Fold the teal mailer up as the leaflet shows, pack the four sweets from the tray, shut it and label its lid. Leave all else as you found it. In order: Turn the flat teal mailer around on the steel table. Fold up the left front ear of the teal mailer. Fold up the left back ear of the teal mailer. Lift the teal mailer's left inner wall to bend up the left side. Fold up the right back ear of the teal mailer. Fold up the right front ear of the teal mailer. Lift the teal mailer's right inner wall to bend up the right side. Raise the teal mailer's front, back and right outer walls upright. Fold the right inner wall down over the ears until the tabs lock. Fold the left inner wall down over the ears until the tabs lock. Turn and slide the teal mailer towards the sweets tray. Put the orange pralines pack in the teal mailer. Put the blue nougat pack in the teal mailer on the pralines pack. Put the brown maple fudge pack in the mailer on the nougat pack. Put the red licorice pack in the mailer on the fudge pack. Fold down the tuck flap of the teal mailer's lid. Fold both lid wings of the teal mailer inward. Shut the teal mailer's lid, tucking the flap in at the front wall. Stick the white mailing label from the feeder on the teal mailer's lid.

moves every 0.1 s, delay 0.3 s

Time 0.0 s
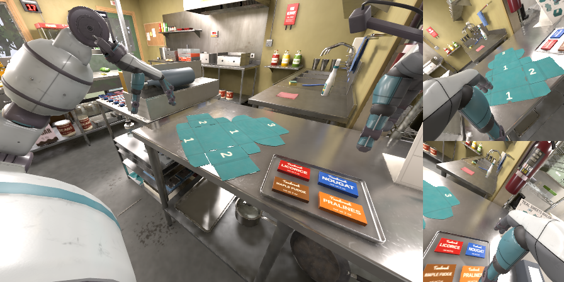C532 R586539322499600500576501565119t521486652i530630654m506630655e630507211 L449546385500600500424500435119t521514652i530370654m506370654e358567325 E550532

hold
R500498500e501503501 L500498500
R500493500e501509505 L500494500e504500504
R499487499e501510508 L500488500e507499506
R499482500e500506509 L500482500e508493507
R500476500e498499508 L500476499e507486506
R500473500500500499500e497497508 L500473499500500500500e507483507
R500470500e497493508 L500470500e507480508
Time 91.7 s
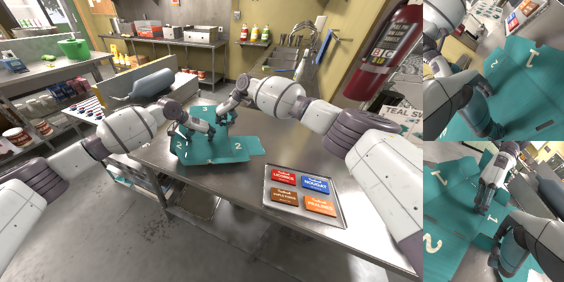C542 R520627426513598515401513500000t524544632i528563634m509554581e596563327 L486632401499596528401503486081t519495653i528396654m506391655e384588305 E500542

R503496494513500500500
R503496494514500500500
R503496493514500500500e526497485
R503497492515500500500e525497485
R502497492515500500500
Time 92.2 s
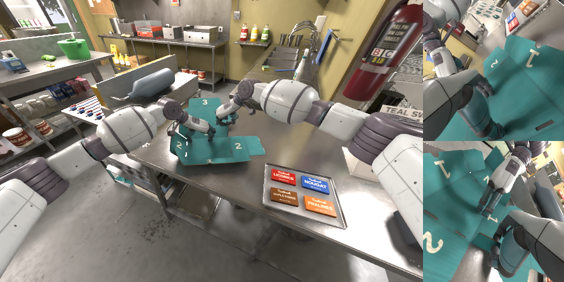C542 R520624423513593536401513504000t525544632i529563635m509556579e610563321 L486632401499596528401503486081t519495653i528396654m506391655e384588305 E500542

R502498491515500500500
R502498491515500500500
R502498489514500500500
R502499485510500500500
R503501482
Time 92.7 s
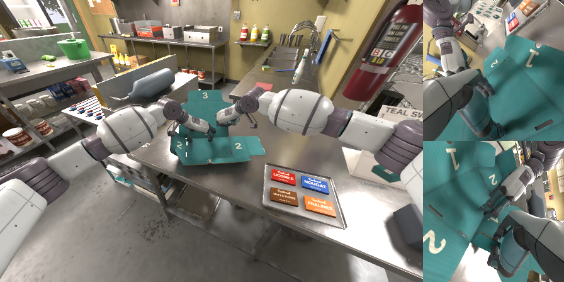C542 R521622420513580559401511507000t525544632i529563635m509556579e622563313 L486632401499596528401503486081t519494653i528395654m506391655e384588305 E500542

R503504481
R503507481t502517492i504482487
R502510481e510503491
R502513483e508504492
R502515485e507506492
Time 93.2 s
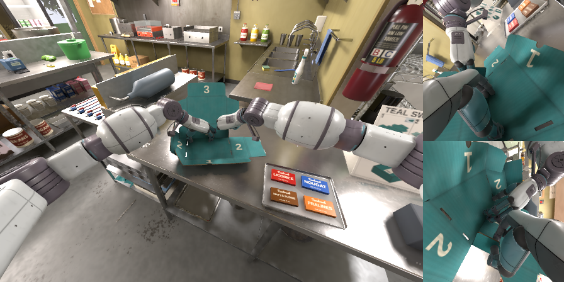C542 R521621412512570570401509508000t525545632i529563635m509556579e630567306 L486632401500596528401504486080t518493653i529394654m506391655e383588305 E500542

R502516487e505507493
R502517490e504507494
R502516493
hold
hold
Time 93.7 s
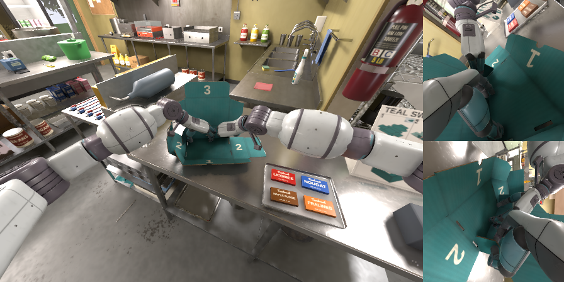C542 R522625403512570570401509508000t524544633i528563635m509556579e634569303 L486632401500596528401504486080t518493653i529393654m506391655e384588305 E500542

R500506502499500500500t503516492i504483488
R500503503500500500500t501507497i502492495
R500502503t500499500i500500501
R502499502i500501500
R513486498499500500500t500499500i499501500
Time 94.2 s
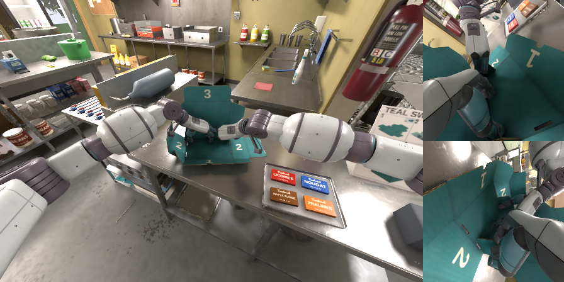C542 R522626401512570570401509508000t524544633i528563635m509556579e635570302 L486632401500596528401504486080t518493653i529393654m506391655e384588305 E500542

R525473495497499501500i499501500
R530476494492498503500t500498499i499502500
R528491495485496504500t500495500i499508500m500499505 L499513502
R525501496482495505500t500492501i498513500m500498509 L499506500495499501500
R525503496481495506500t500490501i498514500m500498509 L498500498489500501500
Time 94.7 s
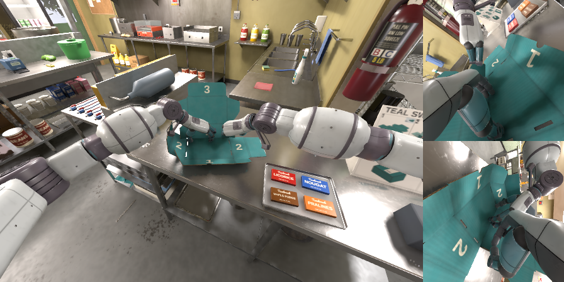C542 R529618399510571569401508507000t524542633i528565635m509556579e639566298 L486632401500596528401504486080t518493653i529393654m506391655e384588305 E500542

R523504494481495506500t500490500i498513500m500500507 L498498496484500500500
R522502491481495507500t500490500i498511500m500501505 L499498492482500499500
R518501485482495508500t499489506i499511500 L498498491482500498500t501500500
R514501480483497509500t497489511i498510503m500500502e505504493 L498500492483501498500e513495510
R506501472484500511500t497489515i498510508e510505486 L499508495488501499500
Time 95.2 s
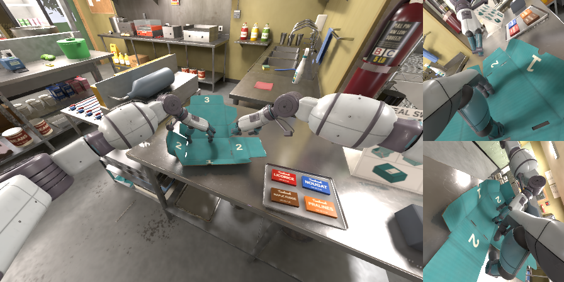C542 R541618394498589545400499497018t524530633i526583635m509554590e645559292 L485632398500599512401502486081t521493653i529391655m506391655e386587306 E500542

R500501465486502514500t499492512i498508510e514508480 L499515498494500500500
R496502459487503515500t498498505e516511475 L500514498
R493501457487503515500t499502499e516511473 L499514498
R491501458487503515500t499502496e515510473
R492502462487503514500t502501496
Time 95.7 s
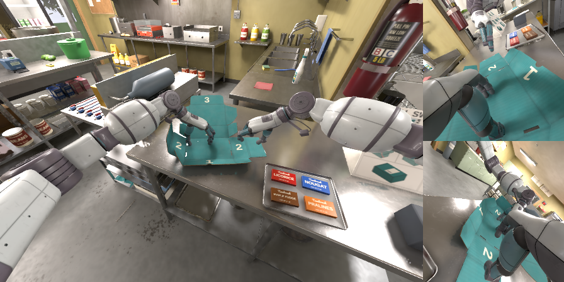C542 R544618379478596520402478498042t521514650i523599645m509554592e649561287 L485632395503600493401502486081t521493653i529391655m506391654e391586310 E500542

R495502476491502509500t502501497
Rt501501498
Lt502500501m501499502
R499502502
hold
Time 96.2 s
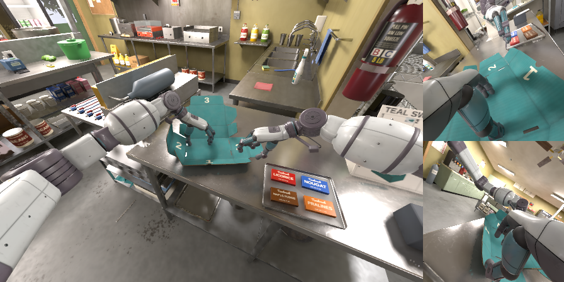C542 R540617361460591504409460509039t522517646i522599646m509554592e656566275 L485632395503600493401502486082t520493653i529391655m505391654e390586311 E500542

hold
R500501501
R499501500 Lt502500500m501498502
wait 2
R500501502
Lt503500500m501498502
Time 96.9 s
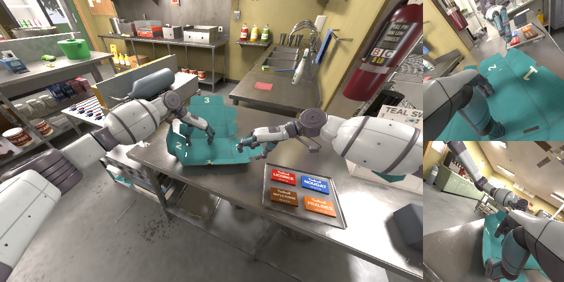C542 R540617361460591504409459509039t522518645i522599646m509554592e656566275 L485632395503600493401502486081t521493653i529391655m506391654e390586311 E500542

R500506501
R498517500
R495525499500501502500 Lm501497502
R490527500500501503500 Lt503501501
R485518503e494509506
R480503507e492501514
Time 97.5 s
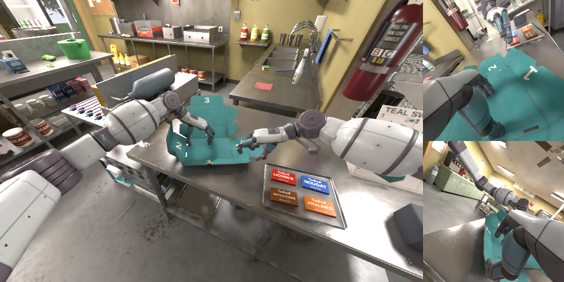C542 R540620360460591504409459509039t522518645i522599646m509554592e656567275 L485632395504600494401503486081t521493653i529391655m506391655e390586311 E500542

R480489512500499497500 Lt503501500
R482483514500497494500 Lm501496501
R482481515500495493500
R478484513499492492500
R473488510499493489500e476484536
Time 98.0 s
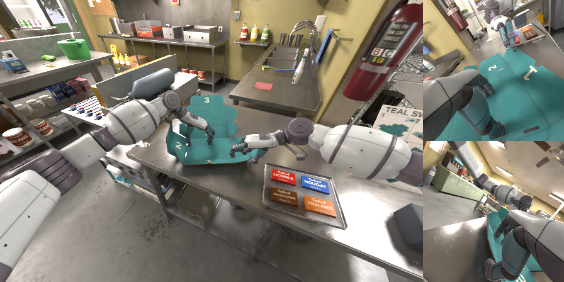C542 R532625361458591504410458509039t522517645i522599646m509554592e652570279 L485632395503600494401502486081t521493654i529391655m506392655e390586310 E500542

R468493508500496486500t500500499e475478536 Lm500496501
R467497506500499485500e474477535 L499514498
R467501503500500485500e472479533 Lt502501500
R469505500500500487500t500501500e473482529 Lm500496502
R470508496500500489500e475485525 Lm501496502
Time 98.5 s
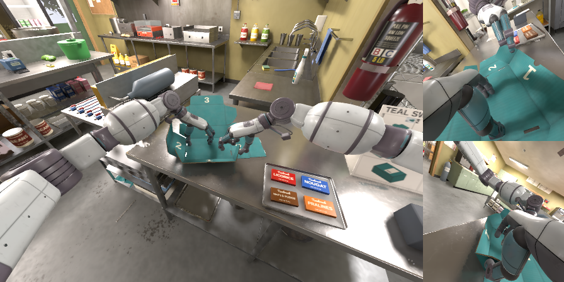C542 R520618367474597500403474500040t522516645i522599646m509554592e642563296 L485632395503600493401502486081t521493653i529391655m506392654e390586310 E500542

R478510495500500492500t500502500
R489505498
hold
Lt503502500
Lm500495502
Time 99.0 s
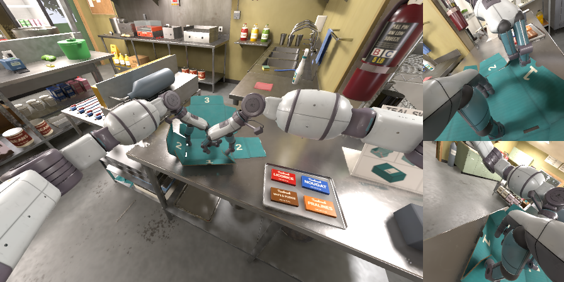C542 R506620365496600500400496500040t522517645i522599646m509554592e629555310 L485632395503600493401502486081t521493653i529391655m506391654e391586311 E500542

Lm500495501
hold
R505492504500500501500t500499500i501497494 L499510500496500501500
R515476508500500502500i501495492 L499502503494500500500t503502500
R526468512500500503500i501496492 L498500507492500499500
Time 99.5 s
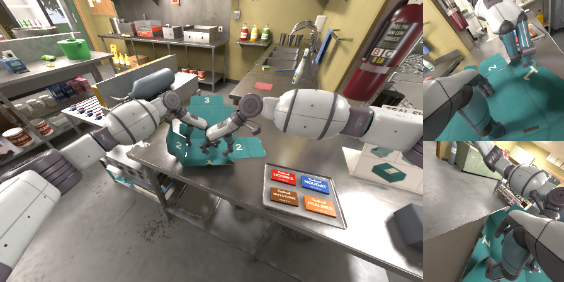C542 R506620365496600500400496500038t522518644i522599646m509554592e628555310 L485632395503600494401503486081t521493653i529391655m506391654e390586310 E500542

R535475513i501496494e518491485 L499501511490500498500t500501500
R542489513499499501500i501496496e518495484 L498506510491500499500t498499500
R546501514499498501500t501507498i501496500m500500499e517502483 L499512505m500500501
R547511515t501502497i500500499m500500501e515507484 L499514502t498499500m499500501
R547515516499498500500t502504491i500499500e512506487 L499515501m498501501
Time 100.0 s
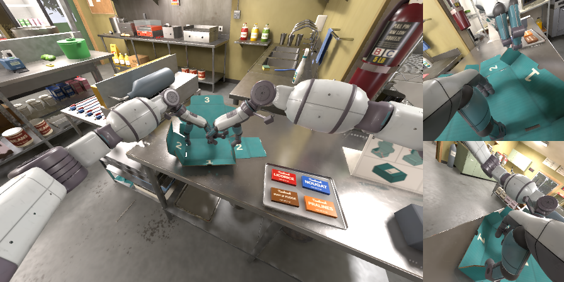C542 R515610369493600500400493499037t522517644i524593637m509554592e634552305 L484631397506599484401504486085t524494653i529391655m506387655e395585313 E500542

R545519518t502503491 Lm498502500
R542521522500499499500t501505493 Lt497498500
R540525524t500504497 Lm497503501
R538527525t500505500i501494498m500500498e499508500
R536530525t500499500i500501500m499500500 Lt497497500m497504501
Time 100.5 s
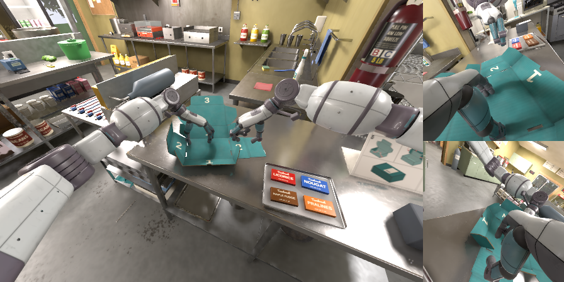C542 R539613377492600499400492496029t524522636i525590635m509554593e642554298 L484632399507598481401504486085t523495653i529391655m507388655e397586315 E500542

R535529525t500500499i500501500 Lt497496500
R528524520t500500499m500500501 Lt496496500m497505501
R514513511
R502504505 Lt496495501m497506502
Lt496494501
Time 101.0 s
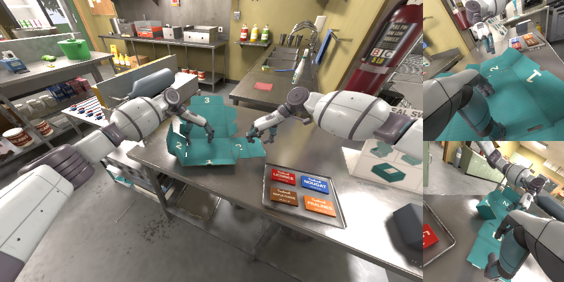C542 R559627388492600500400492496025t524526633i525589635m508554593e641560298 L484632398507598481401504487085t523495653i529391655m507388654e397585315 E500542

Lm497506501
R500502503 Lt496494500m497507501
hold
R500503504 Lt496493500m497508500
R500503505
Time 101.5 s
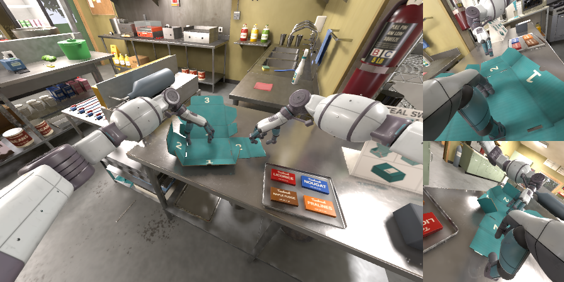C542 R562629390493600500400493496024t524527633i525589635m509554593e641561298 L485632398507598481401504487085t522495654i529391655m506388655e397586315 E500542

Lm497508500
Lt495492500
Lm498508501
R499503502 Lm499508501
R499511503 L498514502t496492499
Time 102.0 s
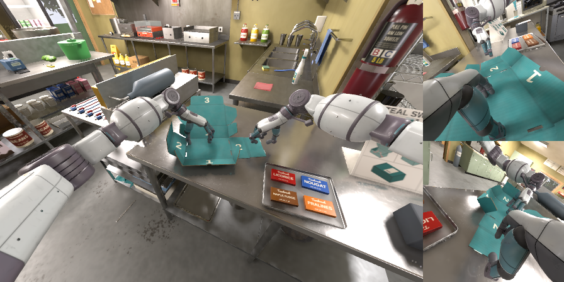C542 R562630391493600500400493496024t524527633i525589635m509554593e640562298 L485632398507598481401504487084t522495654i529391655m505390654e397585315 E500542

R500521505e496506503 L497512501t497493499
R500526505e495507503 Lm500507501
R500522503 Lt499496500
R497514501 L498512501t500497500m500507500
R494507501 Lt500498500
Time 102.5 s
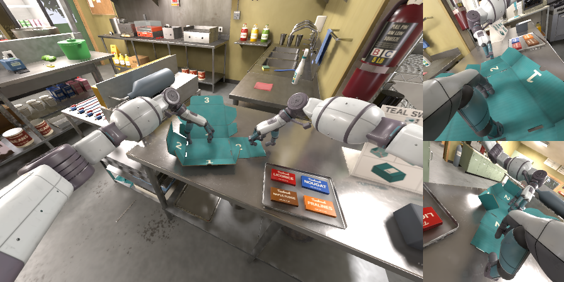C542 R562635391493600500400493496024t524527633i525589635m509554593e639563299 L484632398507598481401504486078t519490653i529391655m504391655e397585315 E500542

R491505501i500501501 Lt501499501
R490505501t500499501 Lt501499501m500506500
R493505501i499503502 Lt502500501
hold
Lt502501500
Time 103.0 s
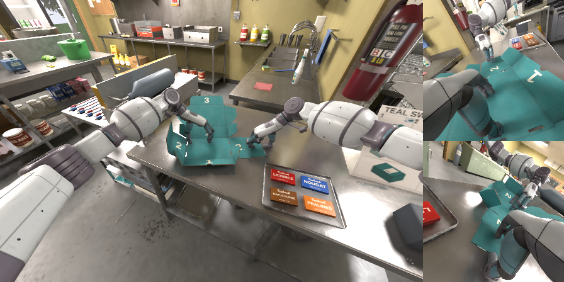C542 R560639392493600500400493496024t524527633i525588634m509554593e638565300 L484632399507598481401504486078t519490653i529391655m505392654e397586315 E500542

Ri499503502 Lt503501500m500504501
R496505501i499504502
R496498501 Lt503502500
R495490501t500501500 Lt503502500m500503501
R493483501 Lt504503501
R490479501t500504499m500500499e500489503
R485478501t500507498i500497499m500500497e499488505 Lm500501501
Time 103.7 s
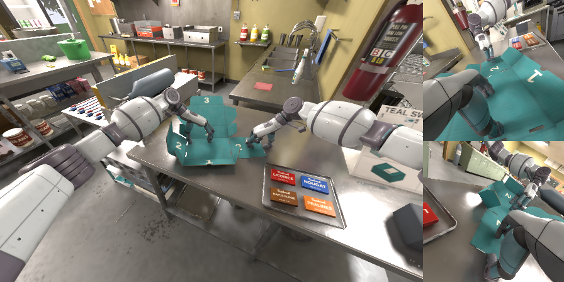C542 R559638391493600500400493496027t524525634i525590636m509554593e637565300 L484632399506598481401504487079t520491653i529391655m506392654e397585315 E500542

R481478501t500510497i501493498m500499496e497489506 Lt504502500
R477482500m500500496 Lm499498501
R476484501t500502499i500501500m500500503 Lm499496501
R481493500
Lt503499500m499493502
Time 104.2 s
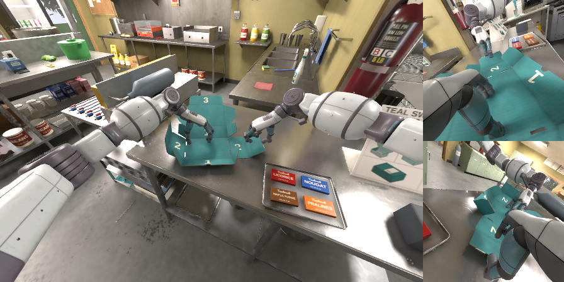C542 R555628391493600500400493496026t524525634i525589636m509554590e638560301 L484632399506598481401503487080t521494654i529391655m507396654e397585315 E500542

Ri500501500 Lm499493502
Rt499501501 Lm499492502
Lt502499500m499491502
R507506502499499502500t499502501 Lm498490502
R522508503499499504500 Lm498489502
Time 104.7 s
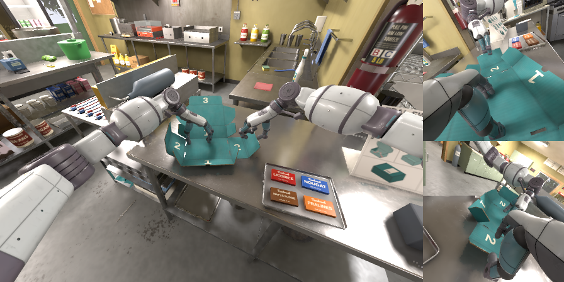C542 R549622391493600500400493496026t524526633i525590635m509554593e636558303 L484632399506598481401504486080t522494653i529391655m506396654e397585315 E500542

R531516503499500505500e510508489 Lt502499500m498489502
R530524503500500504500t501500500 Lm498489501
R519531502500500503500 Lm498489501
R506533502
R490521501499500499500 Lm499489502
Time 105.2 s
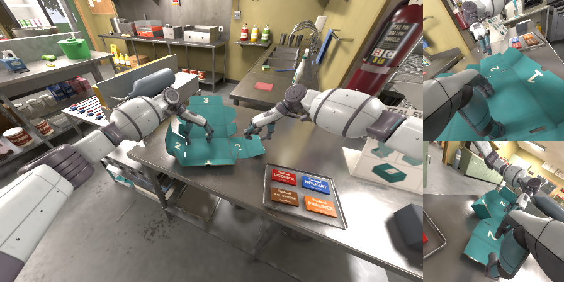C542 R557625391489599499401489496024t523528634i525590635m509554593e639560300 L484632398507598481401504487080t522493653i529391655m506393654e397585315 E500542

R477502501500500496500t500499500e492494509
R478491501500500496500
R488494501500500497500
Lt500500501
Rt500500499
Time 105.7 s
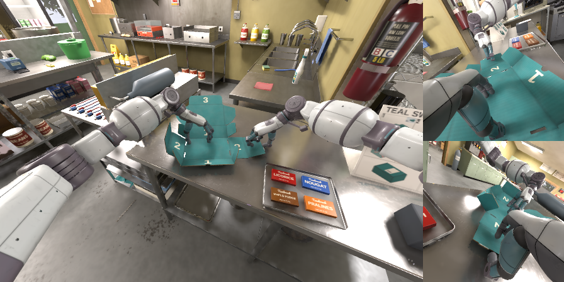C542 R557635391489599499401489496025t524526634i525590635m509554593e638565299 L484632398507598481401504486082t522493653i529391655m506391654e397585314 E500542

hold
Lm499493501
hold
R500501500 Lm499494501
Rt500501501
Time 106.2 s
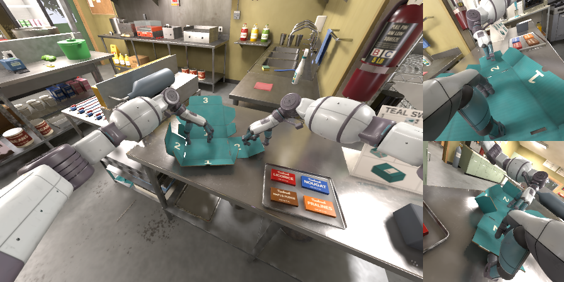C542 R554634391491600499400491496025t524526633i525590635m509554593e637563301 L484632399507598481401504486083t522494654i529391655m506389655e397585315 E500542

Lt499500499m499495501
hold
Lm499496502
R497501501500500498500t500503500i500497500
R491496501500500492500t500505499i501495500
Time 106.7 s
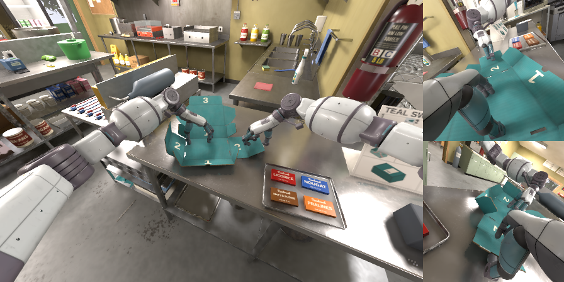C542 R554633391491600499400491496025t524527634i525590635m509554593e637563301 L484632399507598481401504486083t522493654i529391655m505389654e397585315 E500542

R484492500500500486500t500500499i501495500 Lm500497501
R481490500500500483500i501495500
R480491499501500482500i500495500 Lt499498501
R480492500501500482500i500495500e480475521 Lt498498501
R479493500500500482500i500495500e476476523 Lt498498501m500498502
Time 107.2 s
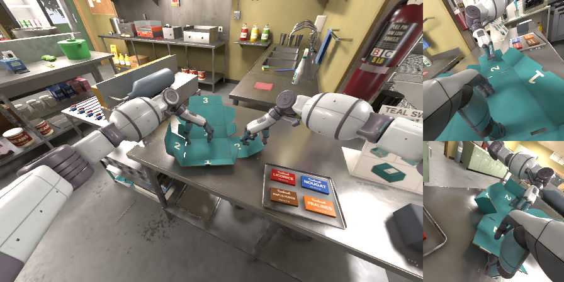C542 R551632390501600500400501496020t524529633i526585635m509554593e635560303 L484632399507598481401505486084t522495653i529391655m505390655e397586314 E500542

R478495501500500483500i501495500e472479524
R476498501500500483500i501495500 Lt498497500
R475501501501500483500i501495500 Lm500498501
R474505501501500484500i500495500
R475508501500500487500i500495500 Lt498497500
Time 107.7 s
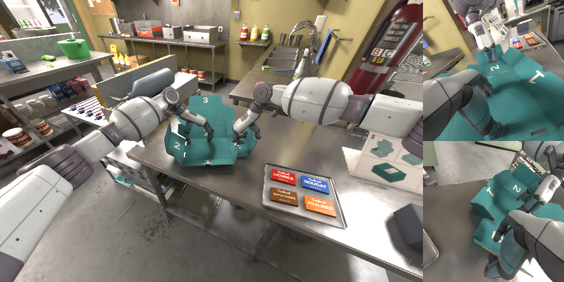C542 R543627389532595501405532496019t524526633i526578635m509554593e624548314 L484632399507598481401504486083t522494654i529391655m506390655e397585315 E500542

R480509501500500490500i500495500
R490506502i500495500 Lm500499501
R500502502i501495500e496496502 Lt498496500m500500501
R504501502t499504499i500499499m500500499
R506499503t500505499i501499498m500500496
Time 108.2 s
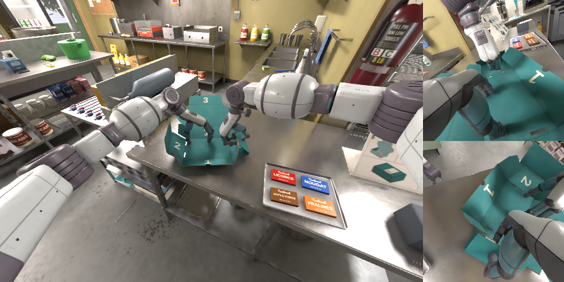C542 R532628389555584502416555497016t525526633i527570636m509554593e608543324 L484632399507598481401504486083t522494654i529391655m506389655e397585315 E500542

R506499503t500506498i501498497m500499496
R505499503i500498498m500500496 Lt497496499m500501501
Rt500505499i500496499m500500496
Rm500500496
Rt499504499m500500496 Lt498496500m500501501
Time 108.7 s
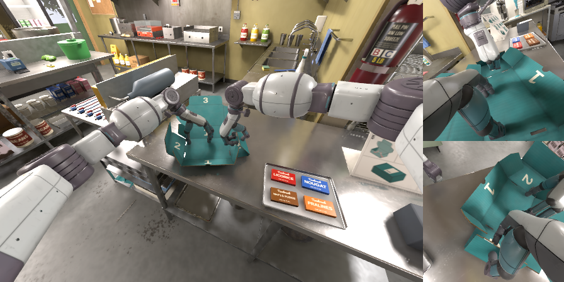C542 R534627390555583503417556497010t525530633i528566634m509554590e608542324 L484632399507598481401504486083t522494653i529391655m506389654e397585315 E500542

Rt499504499i500497500m500500496 Lm500502501
Rm500500496
R499498502t500505499i501496499m500500496
R496488502499500502500t500505499i501496499 Lm500502502
R493479501499500503500t500505499m500501498 Lt499496501
